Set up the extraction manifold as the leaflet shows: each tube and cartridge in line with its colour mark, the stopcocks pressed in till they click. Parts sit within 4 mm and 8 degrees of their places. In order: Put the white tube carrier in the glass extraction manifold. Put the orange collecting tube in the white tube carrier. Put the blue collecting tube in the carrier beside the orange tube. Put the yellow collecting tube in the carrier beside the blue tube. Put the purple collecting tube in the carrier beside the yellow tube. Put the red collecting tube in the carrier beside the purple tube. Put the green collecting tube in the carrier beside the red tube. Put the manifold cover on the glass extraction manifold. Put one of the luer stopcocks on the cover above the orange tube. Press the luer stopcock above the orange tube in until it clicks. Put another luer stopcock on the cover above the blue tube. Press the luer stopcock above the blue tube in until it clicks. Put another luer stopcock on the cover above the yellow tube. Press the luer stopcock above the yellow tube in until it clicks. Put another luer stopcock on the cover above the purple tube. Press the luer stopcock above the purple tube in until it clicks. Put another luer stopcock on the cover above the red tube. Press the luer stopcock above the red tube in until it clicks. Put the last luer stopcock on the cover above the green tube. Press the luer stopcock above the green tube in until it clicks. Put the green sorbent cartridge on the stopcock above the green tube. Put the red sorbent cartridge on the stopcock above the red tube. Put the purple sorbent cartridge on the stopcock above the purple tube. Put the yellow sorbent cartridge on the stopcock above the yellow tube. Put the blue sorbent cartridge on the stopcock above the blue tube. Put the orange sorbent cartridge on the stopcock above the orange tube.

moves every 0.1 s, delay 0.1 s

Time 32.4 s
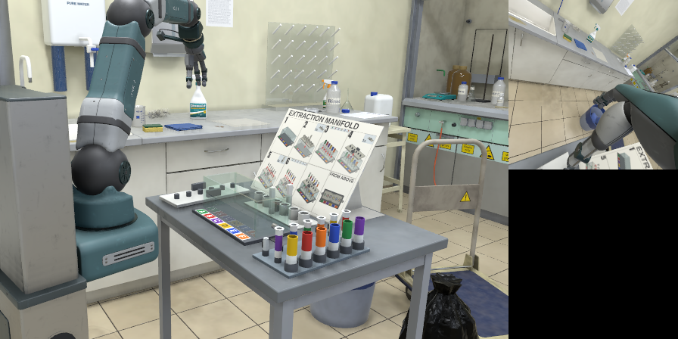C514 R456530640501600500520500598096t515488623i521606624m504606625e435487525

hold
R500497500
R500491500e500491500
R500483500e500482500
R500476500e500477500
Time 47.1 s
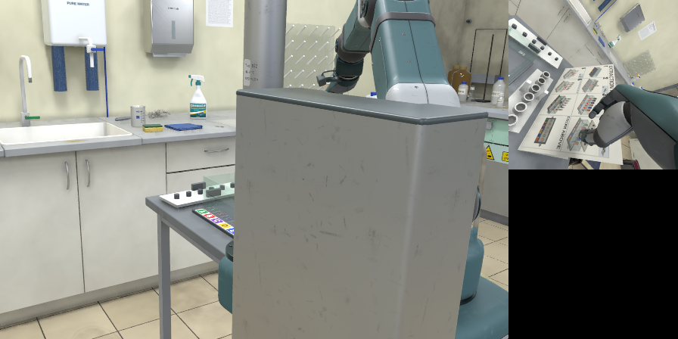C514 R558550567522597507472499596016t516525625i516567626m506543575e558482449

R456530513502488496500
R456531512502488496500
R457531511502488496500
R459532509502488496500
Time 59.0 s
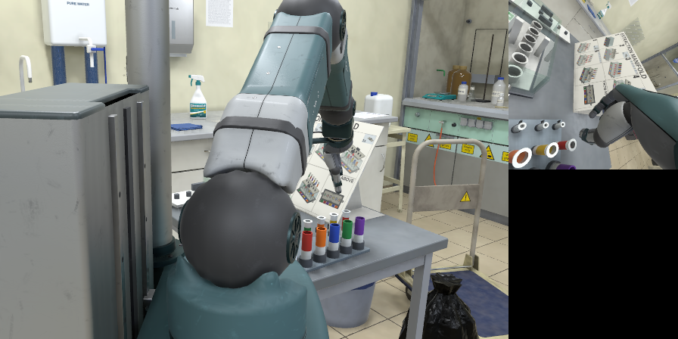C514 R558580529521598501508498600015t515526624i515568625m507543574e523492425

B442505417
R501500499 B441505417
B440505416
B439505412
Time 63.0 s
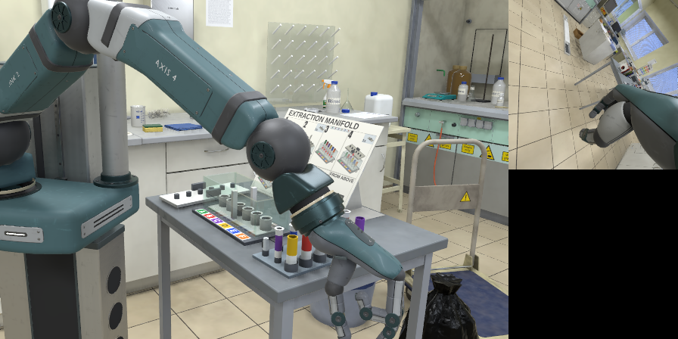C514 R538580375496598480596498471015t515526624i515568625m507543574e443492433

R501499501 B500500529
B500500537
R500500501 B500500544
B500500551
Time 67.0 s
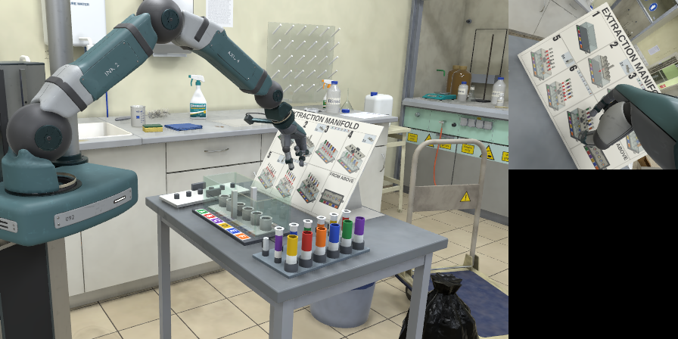C514 R537581585514599492565497576021t515522624i515572625m507543574e452487518

R518502445502513502500
R516501444503514502500
R514502444503514503500
R512502443502514503500
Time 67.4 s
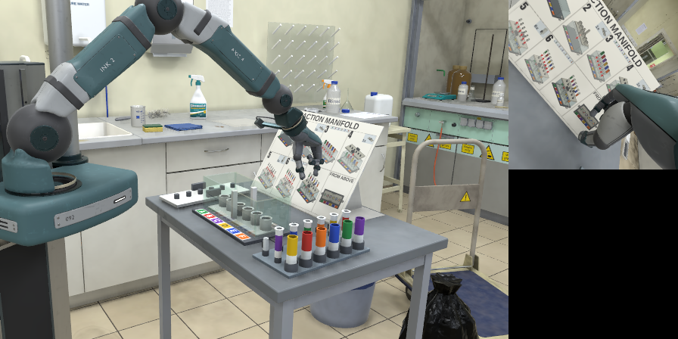C514 R543581565509599493577497564021t515522624i515572625m507543574e454483509

R509503443502514502500
R507502443503514502500
R505502442503514502500
R503502442503515502500
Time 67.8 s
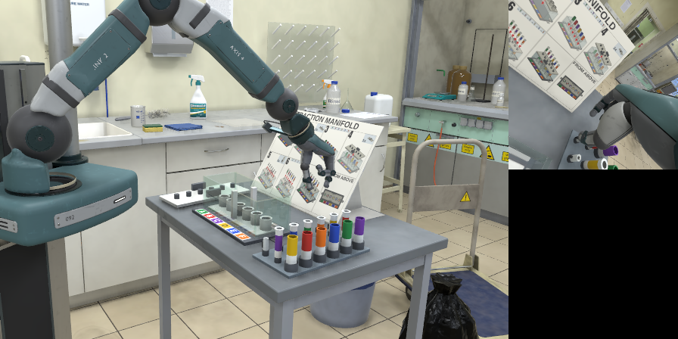C514 R546582540504600497590498544021t515522624i515572625m507543574e454479499

R501502442503515502500
R499503442503515502500
R497504443503515502500
R494507445503515502500
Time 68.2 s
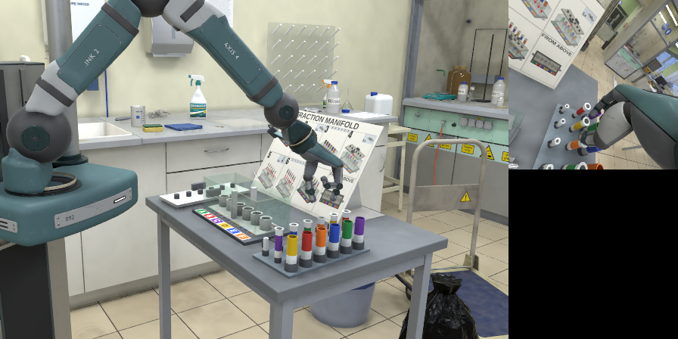C514 R546584517501600501597498523021t515522624i515572625m507543574e452475491

R493509449503514501500
R494512461502510501500
R496513475501507501500
R498509487
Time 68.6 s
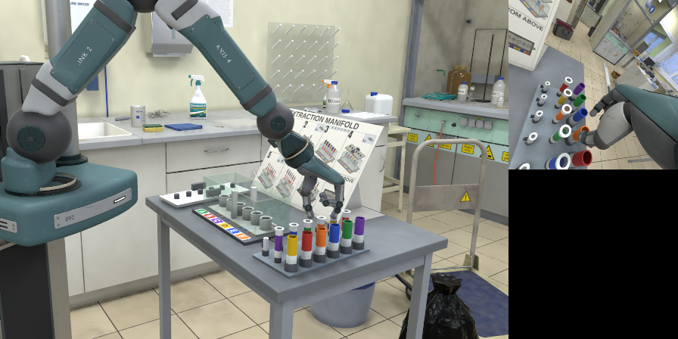C514 R543587500500600505600499507021t515522624i515572625m507543574e452474484

hold
hold
hold
R500505500t500505500i500495500
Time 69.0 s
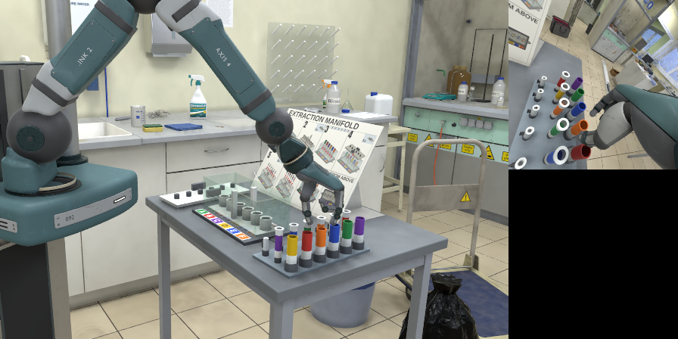C514 R543589497500600505600500504021t515522624i515572625m507543574e453474483

R500511501
R500514501i500495500
R500512500t500504500i500495500
R499507500t500503500i500495500
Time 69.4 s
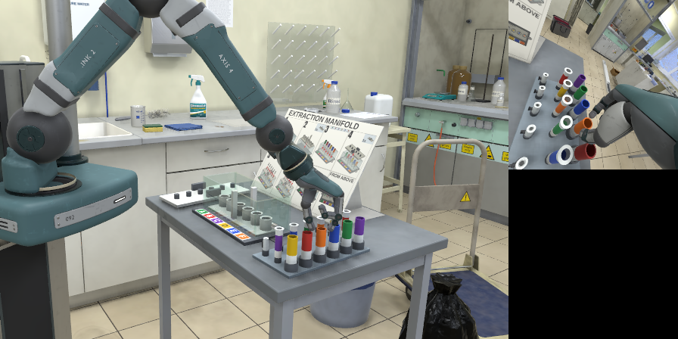C514 R543594497500600505600500504014t515527624i515567625m507543574e455476483

Rt500503500i500495500
R500501500t499503500i500495500
R500499500t499500500i500498500
R500491500t500504499i500495498m500500499
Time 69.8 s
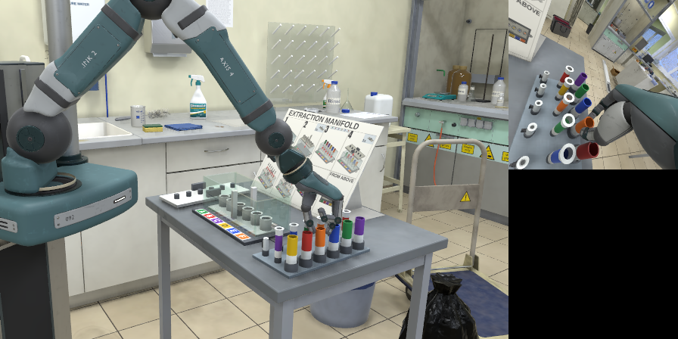C514 R543595497500600505600500504010t515529624i515563626m507543574e456477483

R500481500t501508498i501492497m500500497
R499470501t502511497i502491497
R498463503500499500500m500500497
R495456511500498500500i501491497m500500497
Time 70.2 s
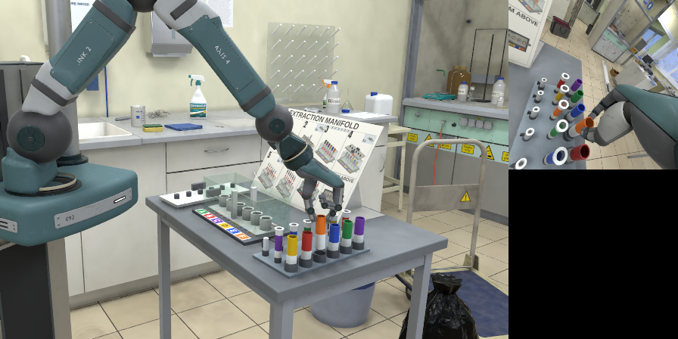C514 R542586497500600505600500504008t515530624i516561625m507544571e452474483

R490453519500496500500m500500497
R484458529500494500500m500500497
R478468538500492501500
R473480544500490501500m500500497
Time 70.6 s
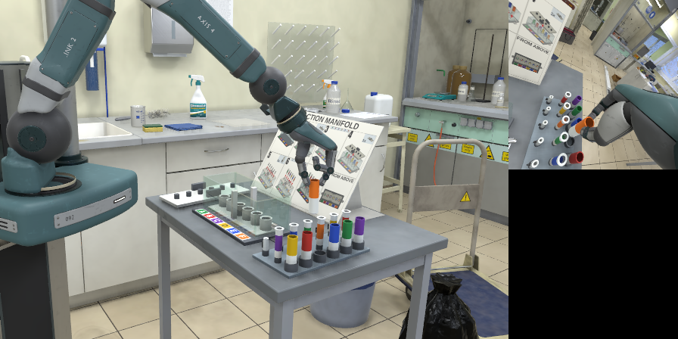C514 R538568506500600505599499511008t515530624i515561625m507544568e439466483

R469489547500489500500
R466496547500488500500
R464502546500488500500m500500497
R464513542500489501500
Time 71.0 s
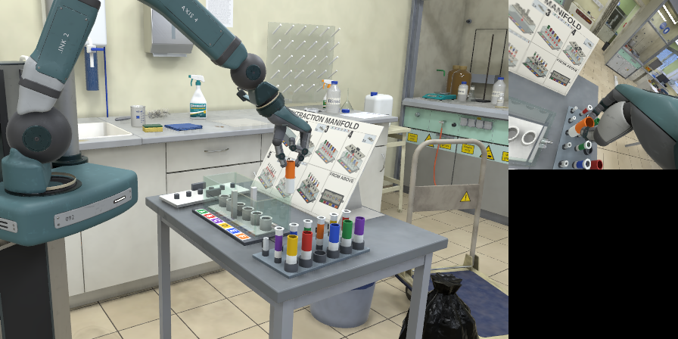C514 R525564525499600505596500527008t516530624i515561625m507544565e430463486

R467523537500491501500
R478532524501494500500m500501499
R490537512501497500500
R497536505
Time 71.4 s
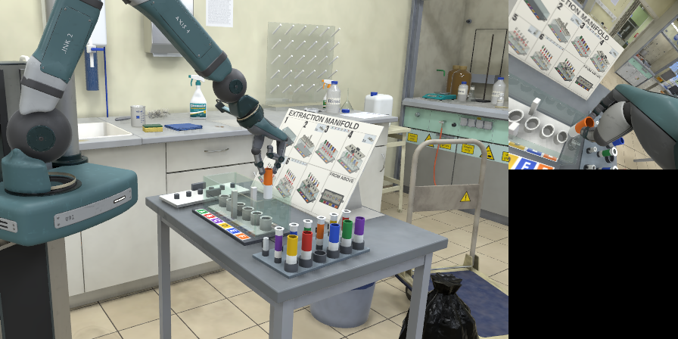C514 R514574537498600505593500538008t516530624i515561625m507544563e429463490

R499529502
R499516500
R499506500
hold
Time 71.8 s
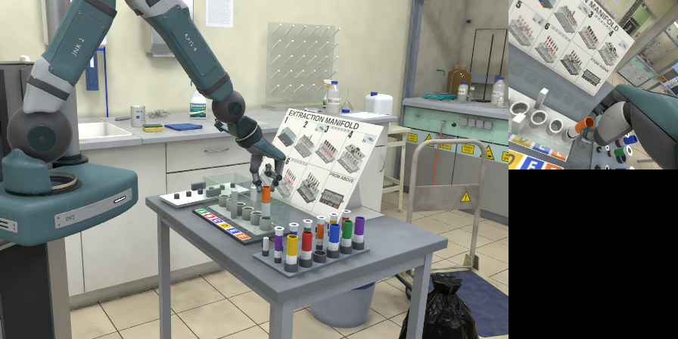C514 R513584537498600505592500538009t516530624i515561625m507545563e436466494

hold
R502503499500501501500
R503506499499501503500
R502512499
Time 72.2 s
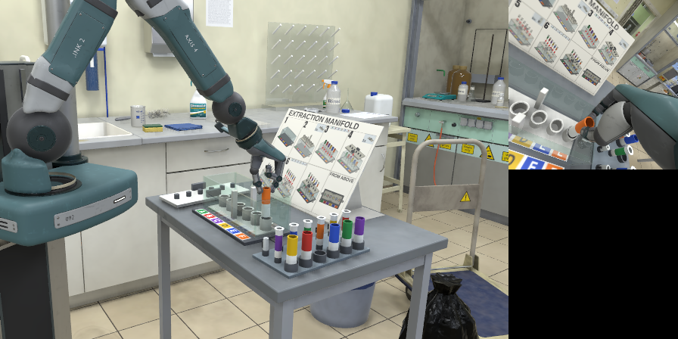C514 R514585537497600505593501537009t516530624i515561625m507545563e437467494

R501517500
R500518500
R500515500
R499509499
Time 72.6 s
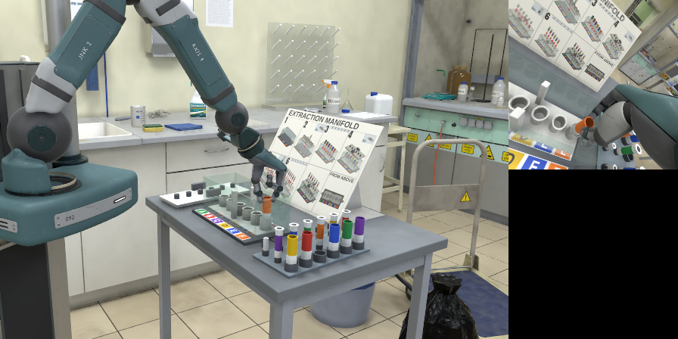C514 R514592537495600504593503537009t516530624i515561625m507545563e441470496

hold
hold
hold
Rt501508498i501493498
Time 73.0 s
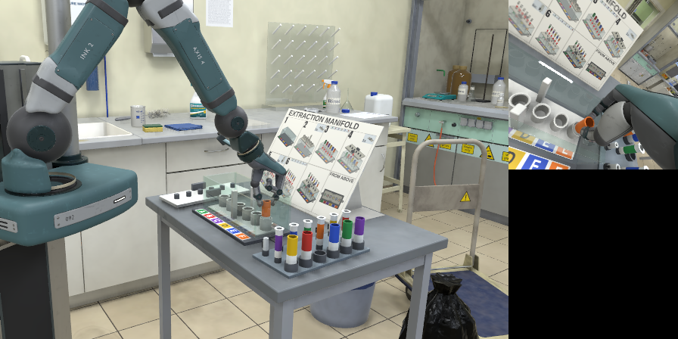C514 R514593537496600504593503537009t516530624i515561625m507545563e443470497

R500500500t500503500i500498500
Rt500499500i500501500
Rt500497500i500503500
Rt500495500i500505500
Rt500492500i500509500m500499505
Rt500495500i500507500m500498507
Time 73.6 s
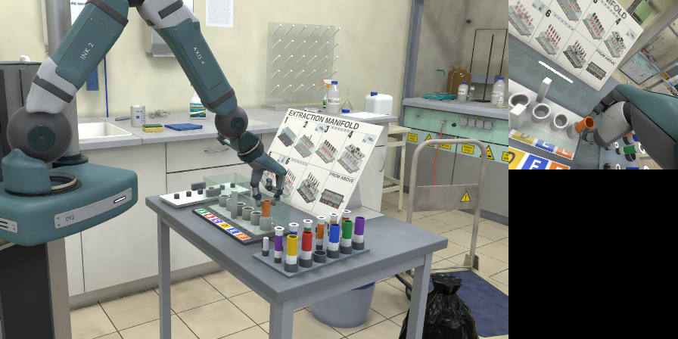C514 R514593537495600504593503537015t515526624i515566625m507545563e443470497

Rm500498508
Rm499500506
Rm499501505
R500498500
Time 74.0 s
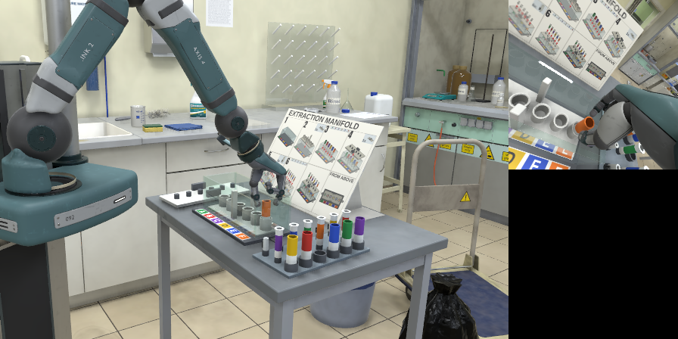C514 R514593537495600504593503537020t515522624i515572625m506543572e443470497

R500490500
R500480499
R503474498501502500500
R508474495501504500500
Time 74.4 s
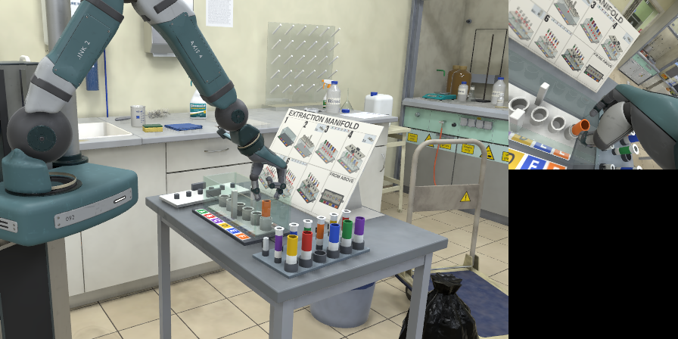C514 R514588537496600504593503537021t515522624i515572625m506544574e440469496

R522482485502508500500
R535490475503512500500
R543499467504515500500
R544503464504516500500
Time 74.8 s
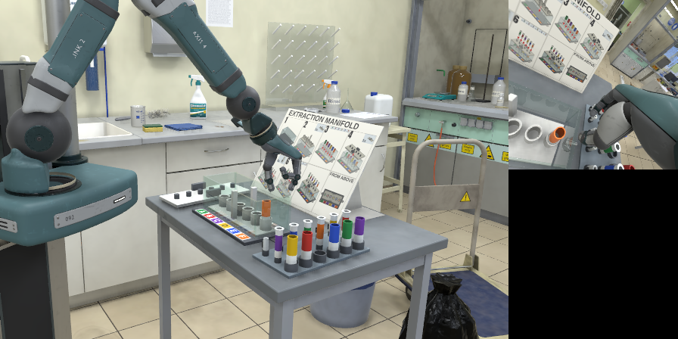C514 R525581530496600509597502524021t515522624i515572625m506544574e439467492

R542506461504516500500
R541507458504515499500
R538510457504515499500
R534512459504514499500
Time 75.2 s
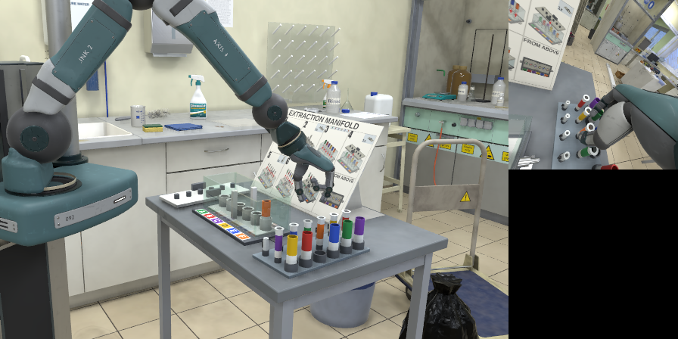C514 R542584515499599515600501502021t515522624i515572625m506544574e449472489

R525514468503510499500
R515514479502506499500
R507509489501503499500
R502504495
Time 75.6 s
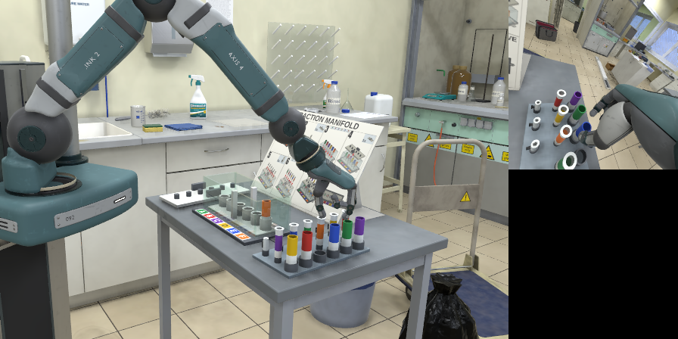C514 R551589504501598519599501489021t515522624i515572625m506544574e457478485

hold
hold
R499505499t500504500i500496500
R499510499
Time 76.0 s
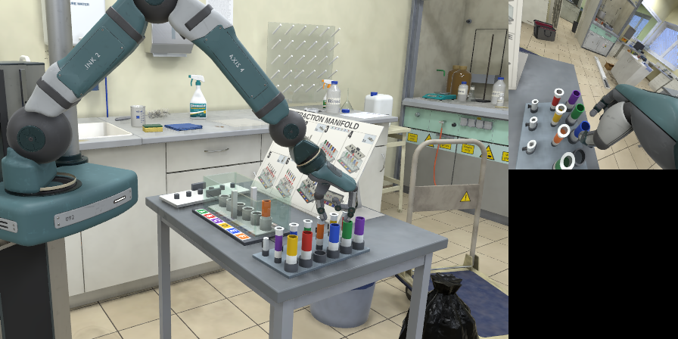C514 R551590503502598519599500488021t515522624i515572625m506544574e457478484

R500513499t500504500i500496500
R500513500t500504500i500496500
R500508500i500496500
Rt500503500i500496500
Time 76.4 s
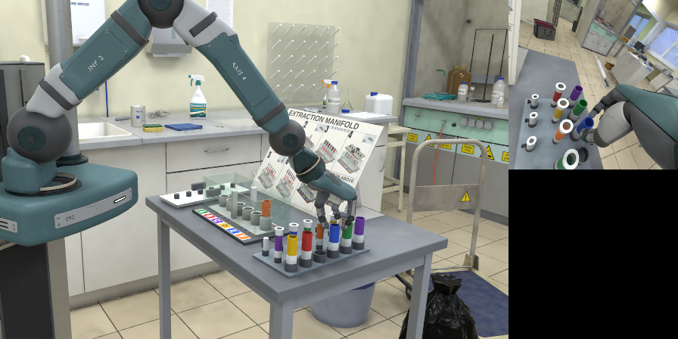C514 R551595503502598519599500488014t515527624i516567625m506544574e460480485

Rt500503500i500496500
R500498500t500503500i500496500
R500491500t500504500i500495500
R500481500t500501500i500498500
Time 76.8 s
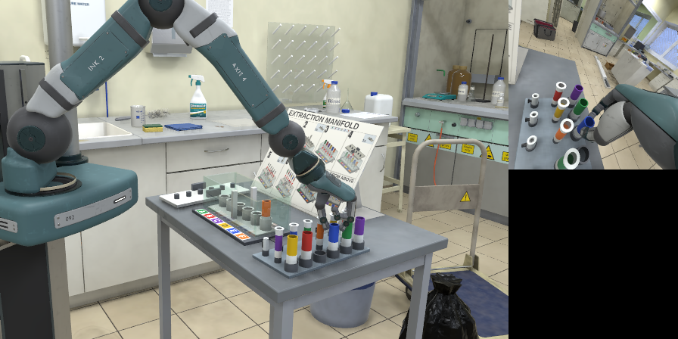C514 R551595503502598519599500488010t515529624i516564626m506544574e460481485

R499472501t500505499i500495498m500500499
R498466503t500509498i501491497m500500497
R493460510500498500500t500510497i501491497
R488457518500496500500t501511497i502490497m500500497
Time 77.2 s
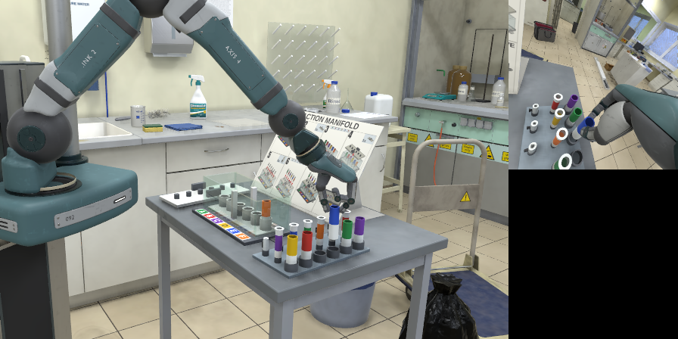C514 R550583504502598519599500489008t515530624i515562625m506544572e454476484

R480461527500494500500m500500497
R474470535500492500500m500500497
R469482539500491500500i501490497m500500497
R466490541500490501500
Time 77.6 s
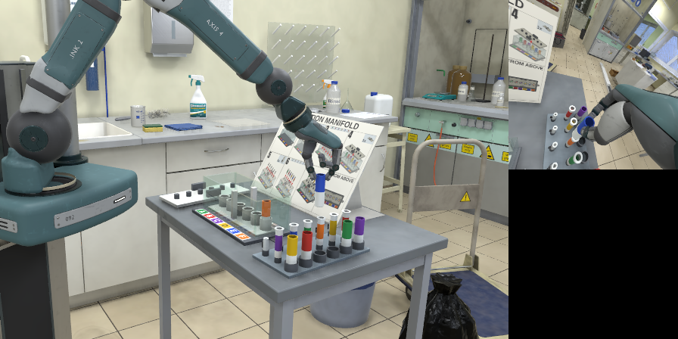C514 R542568516501598519600499498008t515531624i516562625m506544569e443468486

R463496541500490501500m500500497
R461500540500490500500
R459504538501490500500
R458506536500490500500m500500497
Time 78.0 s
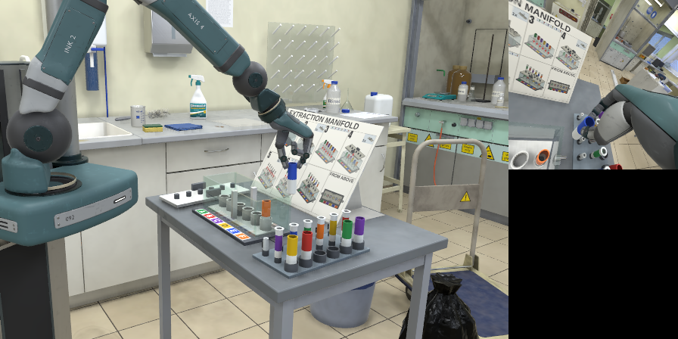C514 R526567532498598519599499513008t515531624i516562625m506544566e434464489

R457510534500490501500
R459514530500491501500
R472524521500494500500
R486532511500497500500
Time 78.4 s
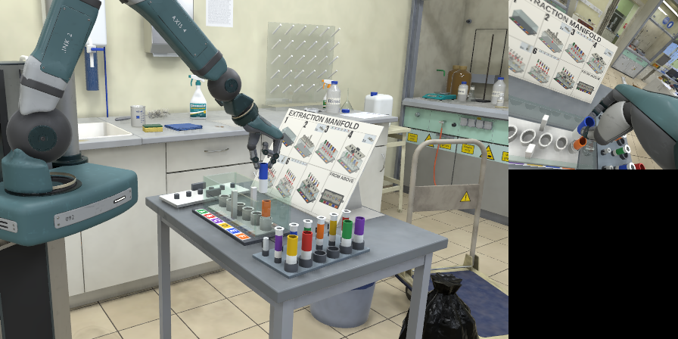C514 R510572544495598518597500526008t515531624i516562625m506544563e428463491

R495533505
R498526502
R499515500
R500505500500500500500
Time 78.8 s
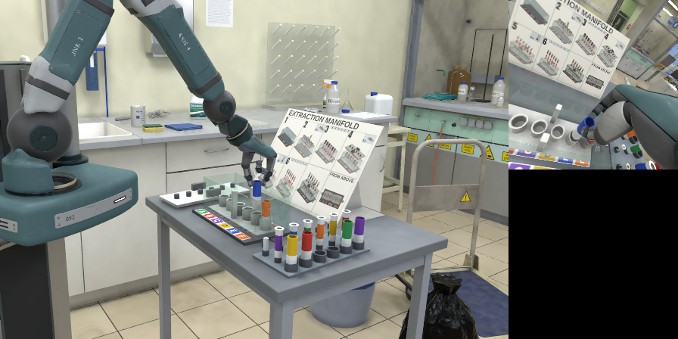C514 R508584546495598518596500528008t515531624i516562625m506544563e433466495

hold
hold
R501503500501501501500
R502508499501502501500
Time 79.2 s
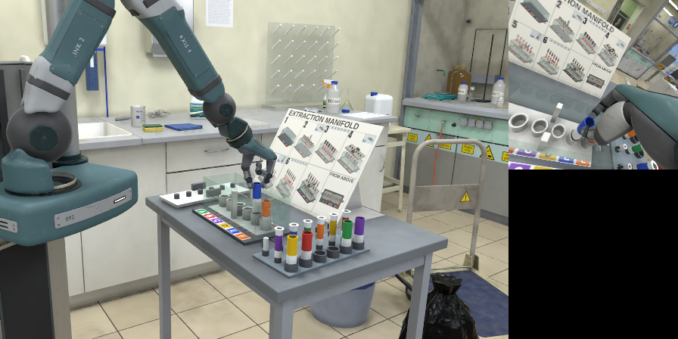C514 R508584546495598518596500528008t515531624i516562625m506544563e434466496

R501514499
R500517500
R500516500
R500514500
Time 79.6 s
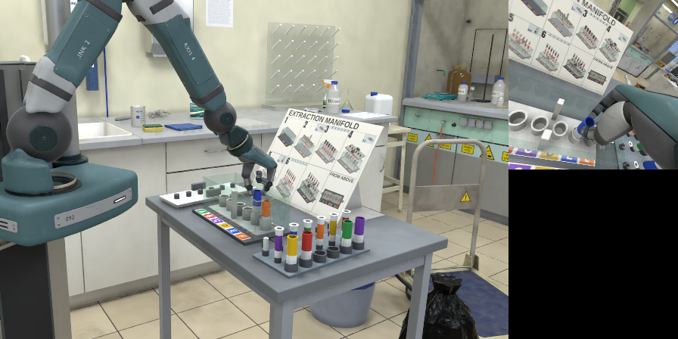C514 R508590546494598519597501526008t515531624i516562625m506544563e438468498

R500508499
hold
hold
hold
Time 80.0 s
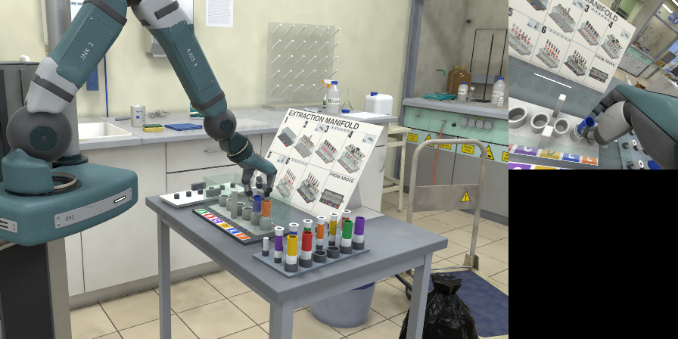C514 R508593546494598519597501526008t515531624i516562625m506544563e440470499

Rt501508498i501493498m500501500
Rt500503499i500497499m500501500
Rt500499500i500501500m500499500
R500500500t500497500i500503500m500499500
Rt500495500i500505500
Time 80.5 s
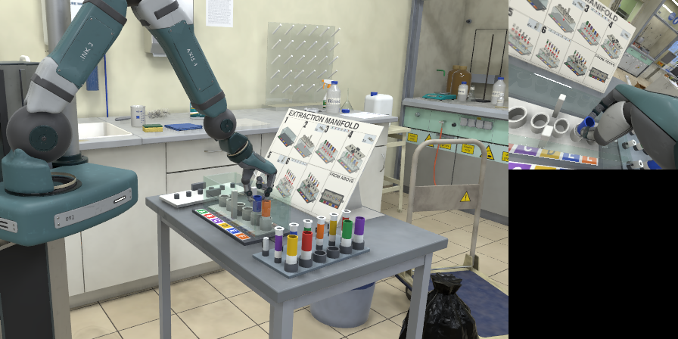C514 R508593546494598519597501526010t515529624i515563625m506544563e440470499

Rt500491500i500509500m500501504
Rt500494500i500507500m500499507
Ri500504500m500499509
hold
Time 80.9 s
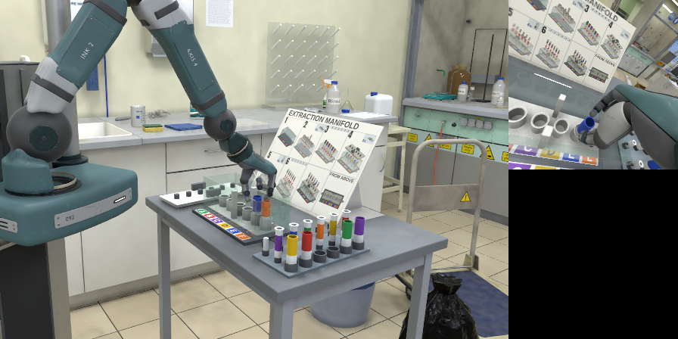C514 R508593546494598519597501526021t515522624i515572625m506543568e441470499

Rm500501504
R500498500m500500502
R500491500m500501502
R500482500m500500501
